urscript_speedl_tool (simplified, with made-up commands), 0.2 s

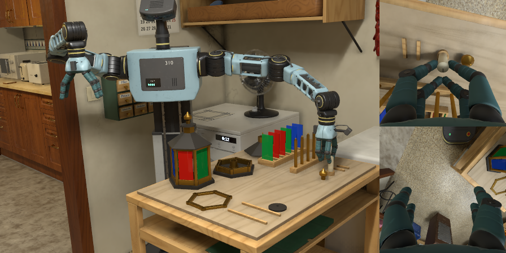R -400 243 1557, 0 100 0, 99 0 -12, 112, tips 19 -66 131, 19 66 131, -19 66 131, -19 -66 131. L 485 541 1591, 0 100 0, -59 0 -81, 15, tips 19 16 131, 19 -16 131, -19 -6 131, -19 5 131. Base. Camera 616, -1 24 97, 100 6 0

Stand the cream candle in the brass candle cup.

right: speedl(in_tool([0.000, 0.000, 0.000, 0.00, 0.00, 0.00]), a=5)
right: rq_move(0)
right: set_thumb([0.000, 0.000, 0.000])
right: set_index([0.000, 0.000, 0.000])
right: set_middle([0.000, 0.000, 0.000])
right: set_ring([0.000, 0.000, 0.000])
left: speedl(in_tool([0.002, 0.002, -0.161, 0.00, 0.00, 0.00]), a=5)
left: rq_move(254)
left: set_thumb([0.000, -0.007, -0.004])
left: set_index([0.000, 0.013, -0.007])
left: set_middle([0.000, 0.013, -0.009])
left: set_ring([0.000, -0.014, -0.007])
set_base([0.000, 0.000, 0.00])
